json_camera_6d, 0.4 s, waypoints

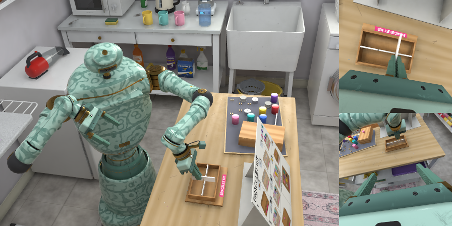R -233 82 1427, 82 53 22, -21 63 -74, 110. L 116 252 1422, 49 75 44, -24 61 -76, 3. Base. Camera 2013, -8 -79 -61
{"right": {"position": [-0.233, 0.082, 1.427], "rotation": [0.531, -0.563, -0.633, -0.212, 0.635, -0.743], "gripper": 0.110}, "left": {"position": [0.116, 0.252, 1.422], "rotation": [0.836, -0.268, -0.480, -0.241, 0.607, -0.757], "gripper": 0.003}, "base": [0.000, 0.000, 0.000]}

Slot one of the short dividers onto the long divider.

{"right": {"position": [-0.232, 0.081, 1.427], "rotation": [0.530, -0.565, -0.632, -0.212, 0.634, -0.744], "gripper": 0.110}, "left": {"position": [0.115, 0.259, 1.425], "rotation": [0.842, -0.273, -0.466, -0.227, 0.605, -0.763], "gripper": 0.000}, "base": [0.000, 0.000, 0.000]}
